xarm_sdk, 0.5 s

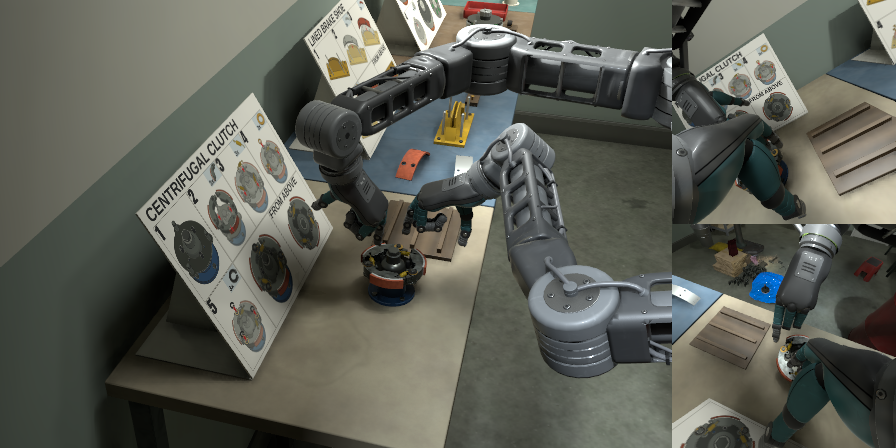R 561 -260 116, 30 -44 -85, -85 28 -44, 72, tips 15 -13 123, 15 105 124, 6 44 74, -10 40 66. L 414 -263 87, 7 -10 -99, -96 27 -10, 56, tips 15 2 124, 15 -95 126, 6 -43 74, -10 -40 66. Base. Camera 656 793 802, -6 -84 -55, -100 7 1
right.set_servo_cartesian([561.4, -259.9, 116.5, -152.4, -16.9, -116.9])
right.set_gripper_position(638)
right.move_thumb(15.3, -12.5, 122.8)
right.move_index(15.2, 105.4, 123.8)
right.move_middle(6.0, 43.5, 74.1)
right.move_ring(-9.8, 40.3, 65.7)
left.set_servo_cartesian([414.0, -262.9, 87.5, -174.4, -4.6, -106.2])
left.set_gripper_position(494)
left.move_thumb(15.2, 1.7, 124.0)
left.move_index(15.2, -94.8, 125.7)
left.move_middle(6.2, -43.5, 74.4)
left.move_ring(-9.8, -40.2, 66.1)
base.move(0.0, 0.0, 0.0)

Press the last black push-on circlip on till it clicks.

right.set_servo_cartesian([554.4, -269.8, 111.7, -159.6, -11.2, -125.0])
right.set_gripper_position(493)
right.move_thumb(15.5, -1.2, 124.5)
right.move_index(15.2, 94.9, 125.4)
right.move_middle(6.0, 43.5, 74.2)
right.move_ring(-9.8, 40.3, 65.8)
left.set_servo_cartesian([413.9, -262.7, 87.4, -174.6, -4.7, -106.4])
left.set_gripper_position(495)
left.move_thumb(15.3, 1.7, 124.0)
left.move_middle(6.3, -43.5, 74.5)
left.move_ring(-9.8, -40.2, 65.8)
base.move(0.1, 0.0, 0.0)
